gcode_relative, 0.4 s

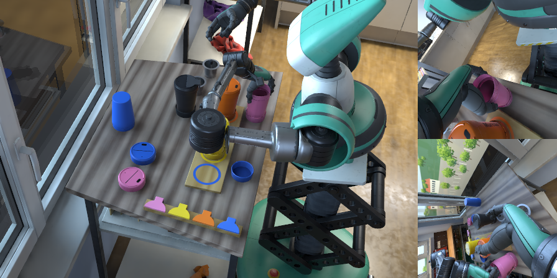R 439 -294 225, 0 100 -1, 77 0 -64, 81, tips 15 -1 124, 24 95 125, 6 96 126, -10 40 66, -21 39 60. L 262 -139 103, -2 -3 -100, 66 75 -3, 65, tips 15 -8 124, 24 -87 125, 6 -88 124, -10 -43 56, -22 -42 50. Base. Camera 173 1259 1333, 12 -68 -72, -97 -23 5

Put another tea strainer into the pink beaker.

T1 G91 G1 X7.2 Y-6.6 Z-31.1 A-23.3 B0.5 C-0.1 S45.7
T1 M100 (thumb) 0.1 14.8 0.1
T1 M100 (index) 0.0 -15.6 0.0
T1 M100 (middle) 0.0 -15.9 0.0
T2 G91 G1 X-1.6 Y-1.5 Z43.6 A0.0 B0.0 C0.0 S50.2
T2 M100 (thumb) 1.0 -3.6 -2.5
T2 M100 (index) 0.2 1.2 -0.8
T2 M100 (middle) 0.3 2.2 -0.4
